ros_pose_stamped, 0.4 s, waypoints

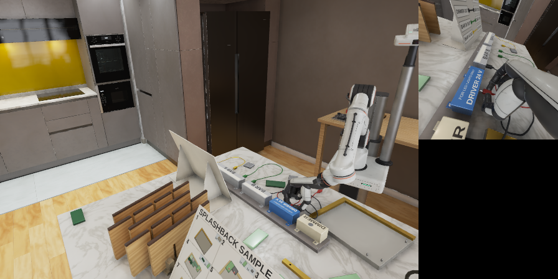R 656 -136 26, 28 -17 -94, -42 -91 4, 0, tips 24 51 155, 26 80 157, 9 64 88, -14 62 79, -31 60 72. Base. Camera 1623 164 795, -72 -57 -40, -60 80 -4
pose: {position: {x: 0.6561, y: -0.1364, z: 0.0261}, orientation: {x: 0.964, y: -0.207, z: 0.159, w: 0.052}}
gripper: {position: 0.0000}
thumb: {thumb_x: 0.0237, thumb_y: 0.0509, thumb_z: 0.1545}
index: {index_x: 0.0257, index_y: 0.0803, index_z: 0.1574}
middle: {middle_x: 0.0092, middle_y: 0.0640, middle_z: 0.0885}
ring: {ring_x: -0.0141, ring_y: 0.0615, ring_z: 0.0794}
little: {little_x: -0.0314, little_y: 0.0595, little_z: 0.0718}
base: {forward: 0.0000, left: 0.0000, turn_left: 0.000}

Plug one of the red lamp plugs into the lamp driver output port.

pose: {position: {x: 0.6624, y: -0.1386, z: 0.0267}, orientation: {x: 0.964, y: -0.206, z: 0.160, w: 0.052}}
gripper: {position: 0.0003}
thumb: {thumb_x: 0.0257, thumb_y: 0.0624, thumb_z: 0.1492}
index: {index_x: 0.0283, index_y: 0.0678, index_z: 0.1507}
middle: {middle_x: 0.0092, middle_y: 0.0640, middle_z: 0.0886}
ring: {ring_x: -0.0144, ring_y: 0.0618, ring_z: 0.0787}
little: {little_x: -0.0309, little_y: 0.0599, little_z: 0.0713}
